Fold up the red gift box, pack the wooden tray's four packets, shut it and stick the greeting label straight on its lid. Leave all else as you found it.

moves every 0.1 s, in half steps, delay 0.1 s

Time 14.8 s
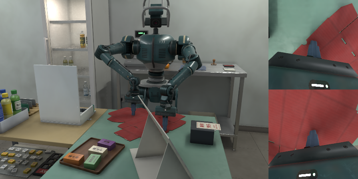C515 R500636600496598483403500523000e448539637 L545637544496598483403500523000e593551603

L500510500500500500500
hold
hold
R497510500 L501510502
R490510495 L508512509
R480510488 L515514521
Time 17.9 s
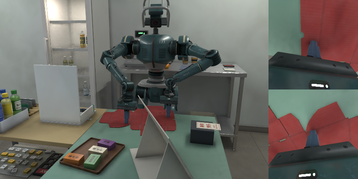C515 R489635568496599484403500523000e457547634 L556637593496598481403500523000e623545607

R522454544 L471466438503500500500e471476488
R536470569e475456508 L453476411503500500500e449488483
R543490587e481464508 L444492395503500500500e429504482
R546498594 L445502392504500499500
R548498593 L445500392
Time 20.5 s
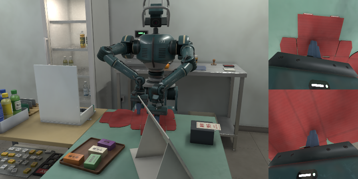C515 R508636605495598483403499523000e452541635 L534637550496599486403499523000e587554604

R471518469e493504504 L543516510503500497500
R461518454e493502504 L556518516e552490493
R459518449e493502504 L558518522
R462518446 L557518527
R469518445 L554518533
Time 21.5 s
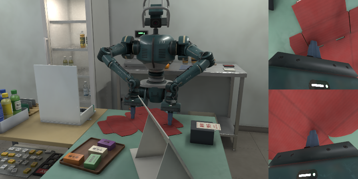C515 R499636585496599484403500523000e452543635 L555637563495599485403499523000e613548604

R500518448e532516488 L530518553e531492508
R506518448e533520490 L525518557e529492509
R509518453497500500500 L521518561
R515518453 L515518561
R519518458 L511518562
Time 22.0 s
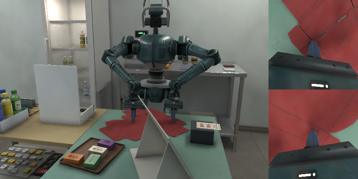C515 R500636573496599484403499523000e460546632 L561637576496599485403499523000e623545606

R523518459 L508518564
R527516461 L503518566
R530516464 L499518564
R526516472 L496518554
R523516481 L497518542
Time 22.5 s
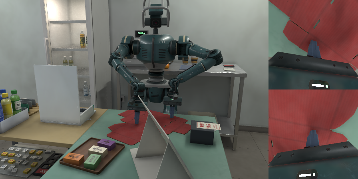C515 R505636564495599484403499523000e471551630 L561637590496599484403500523000e627545608

L498518528
R508516494
hold
hold
L501502510e499494498
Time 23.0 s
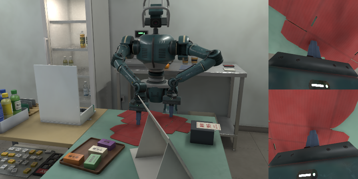C515 R507636562495599484403499523000e475552630 L561637593497599485403500523000e627546608

L501488507e502484499
L501470473501500502500
L502464438
L503476408497500500500
L503490392
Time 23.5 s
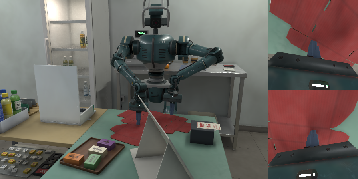C515 R507636562495598483403499523000e475552630 L561631585496599486403499523000e628542608

L503498387497500500500e472500489
L503502390497500500500e463506487
R503514497 L502514407497500500500e461516488
R503512497 L503528429497500500500
R503510497 L502536462
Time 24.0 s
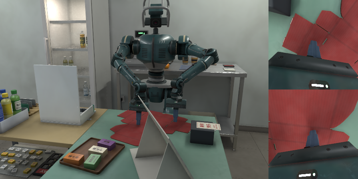C515 R507636562495599484403499523000e475552630 L562632558496599484403500523000e619543605

L500536487
L500528497
L501520502
R502510499 L501516510
R500510500 L501516523
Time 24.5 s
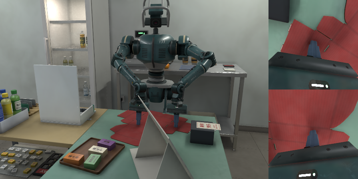C515 R507636562495598483403499523000e475552630 L562637555496598483403500523000e616548605

L498518541
R497510500 L497518555
R496510501 L497518561e513494502
R497510503 L495518562
R497510503 L495518562506500500500
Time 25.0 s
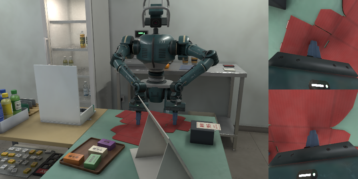C515 R507636562495598483403500523000e474552630 L561637564496598481403501523000e620546606

R497510503 L495518562
R497510503 L495518562
R498510504 L492518562
R498510504 L493518551
L495518541
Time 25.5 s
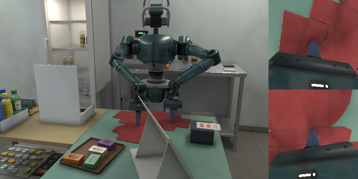C515 R506636564496598483403500523000e472551630 L559637577496598481403500523000e623545607

R498510501 L498518528
hold
hold
hold
L497518521
L492518528e489502496
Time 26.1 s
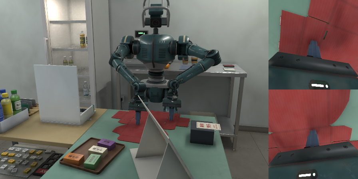C515 R506636564496598483403500523000e472551630 L559637579496598481403500523000e624545607

L486518539
L478518545
L480518541
L485518534
hold
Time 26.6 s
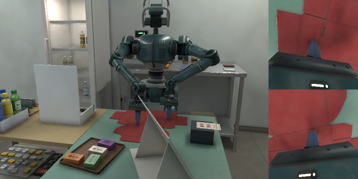C515 R506636564495598483403499523000e472551630 L555637586497598481403501523000e621545606

L493518516
hold
hold
R503496500 L495504512
R503480503500504497513 L497490508
R501462517507526489500e474468501 L507468484506500500500
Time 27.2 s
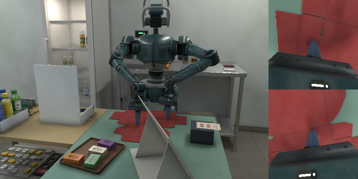C515 R506636564495598483403499523000e472551630 L554637588497598483403501523000e621545606

R501456538513552481528e460462505 L518452456507498499500
R503468550516566476500 L527460433512498498500
R503482553516570473526 L531472416513498497500
R501488554516572473500 L533476409515498495500
R501488554516574473523e439492524 L531476413513498497500
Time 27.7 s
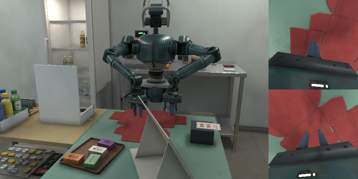C515 R507627574508599493425511565035e460544632 L560628574498600491402500522000e623540606

R503488556518574472500e440490525 L525482431510498497500
R504486554519572473521 L519488452506500498500e478500493
R503486556519572473500 L509492474504500499500
R503486553516572473513
R502492543513558478500
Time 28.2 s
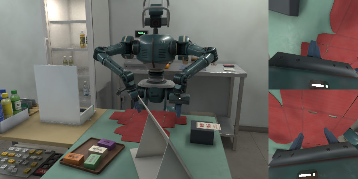C515 R508622589531595496488509599073e443541641 L566623558500600501402500521000e618540604

R502494530511540485500
R501496517506522492500
hold
hold
hold
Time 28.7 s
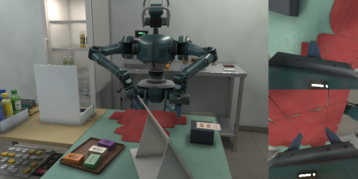C515 R508621596541591491521500598080e434541647 L566623558500600501402500521000e617541604

R499520498 L500520503497500500500
R496540498500498500500 L500542506
R496558498 L500558506
R496562498500498500500 L500560503500498500500
R497548500 L501548502
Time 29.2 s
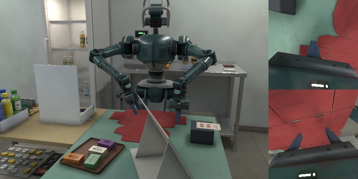C515 R507630596541591492520500598080e436546646 L565633559500600500402500520000e616545604

R497530500 L500530500
R500522500 L500518500
R498524501 L500512500
R498528501503500500500
R498532501 L500510500500500500500
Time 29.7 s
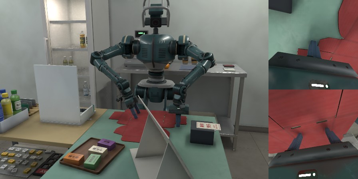C515 R507635596542590491520501598079e437550646 L566638559500600500402500520000e614549605

R498534501
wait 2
L494508500
L488506502
L483504504e488494495
L480500504
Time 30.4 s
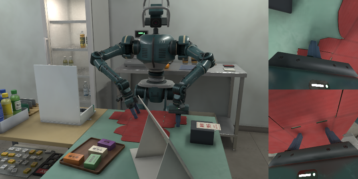C515 R507635596542590491520501598079e437551646 L565638559500600499402501520000e614549605

L486494502
L493484498
L490474498
L486468499
L482466500
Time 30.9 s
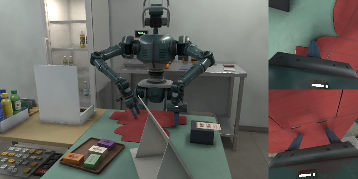C515 R507635596542590491520501598079e437551646 L563635560501600499402501520000e613547604

L480468501
L493482498502500506500
L513502494503500510500
L522526492504500517500
L518542493505500525500
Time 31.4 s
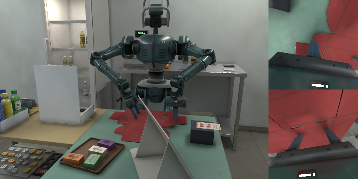C515 R507635596542590491520501598079e437551646 L562628560497600500402497520000e616544604

L512542492504500523500
L508534494504500517500
L503520495502500509500
hold
hold
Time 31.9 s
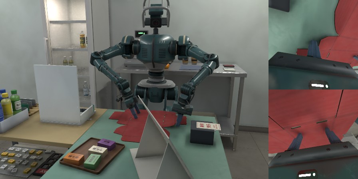C515 R507635596542590491520501598079e437551646 L565637560480598503404480519000e622552607

hold
hold
L499504496
L498506494
hold
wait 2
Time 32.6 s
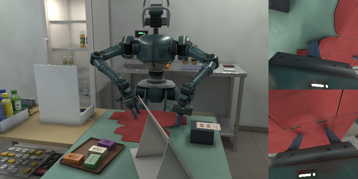C515 R507635595542590491520501598079e437551646 L565637559480598503404480519000e622552607

L495504497501500502500
L489506499
L486506499501500502500
L486502499503502503500e493496498
L489496499502502509500
L489486499503500513500
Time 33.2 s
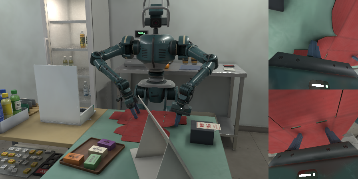C515 R507635595542590491520501598079e437551646 L562637560478597504404478520000e621552607

L480476501505500522500
L470470502506500526500
L457468505505500522500
L445472510503502513500
L440480509
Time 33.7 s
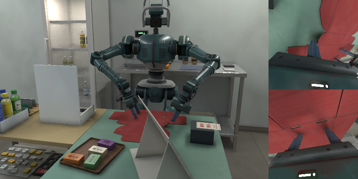C515 R507635595542590491520501598079e437551646 L557629561461592507410460518000e625552608

L438492511500500497500e467488486
L440506509497500481500e442478478
L446518507493500461500
L453530506491498450500
L463538503491498450500
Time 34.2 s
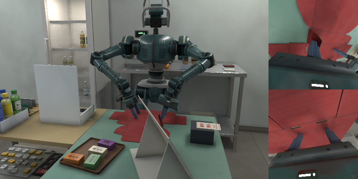C515 R507635595542590491520501598079e437551646 L541628564473596505406473520000e611548604

L476538500493500467500
L486532499496500483500
L495522497
L499508496
L502494496
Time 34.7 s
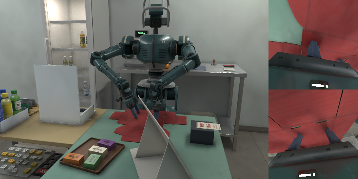C515 R507635595542590491520501598079e437551646 L535635566501600499402501520000e591549603

L509480495
L520470493
L531464490e536470496
L541470489e540468497
L548480488
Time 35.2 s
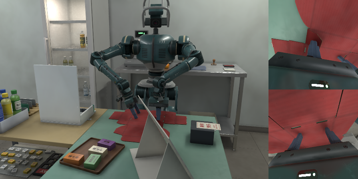C515 R507635595542590491520501598079e437551646 L539628565500600499402500520000e597545602

L558492497
L568502515
L575508541
L573512567e589480521
L563516586e582484525
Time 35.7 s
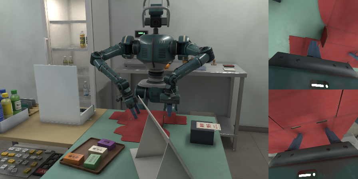C515 R507635595542590491520501598079e437551646 L556625569500600499402500520000e615540604

L551518596e569492525
L543520600503500500500e562494526
L540520600
L537528589
L532536575
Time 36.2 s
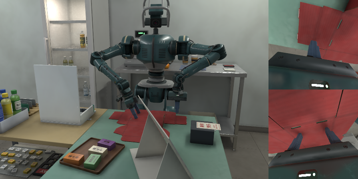C515 R507635595542590491520501598079e437551646 L571629595500600498402500520000e634537611

L518540543
L505540512
L500530497
L499518496
hold
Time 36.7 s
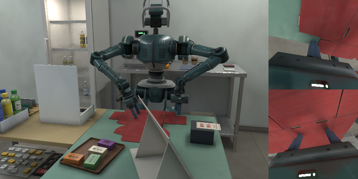C515 R507635595542590491520501598079e437551646 L575638606500600499402500520000e638542613

hold
L493512495
L489510496e489502493
L485508497e485500492
L479506497
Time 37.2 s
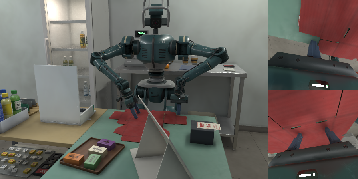C515 R507635595542590491520501598079e437551646 L575638606501600499402501520000e637542613

L480498498
L489490496
L490476498
L486466499
L482464500
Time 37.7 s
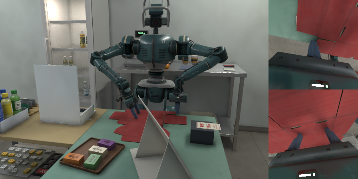C515 R507635595542590491520501598079e437551646 L573635606501600499402501520000e635541612

L479468500
L493482498502502506500
L510500494503502513500
L519524492504500520500
L519542492505500525500
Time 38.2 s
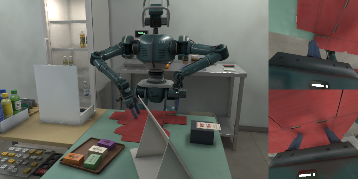C515 R507635595542590491520501598079e437551646 L572629607497600500402497520000e639538614

L512542492505500522500
L506532495503500516500
L503518495502500509500e508502506
hold
hold
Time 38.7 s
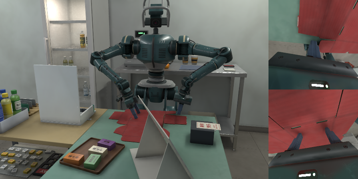C515 R507635595542590491520501598079e437551646 L575637606480598503404480520000e646542620

hold
L493502498
L487504500501500502500
L487504500
L489502499503500503500
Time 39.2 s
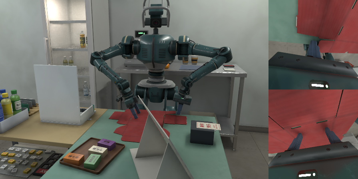C515 R507635595542590491520501598079e437551646 L574637606479598503404479520000e646542619

L489494499502500509500
L489486499503500513500
L480474501505500522500
L470466502505502527500
L457466505504502523500
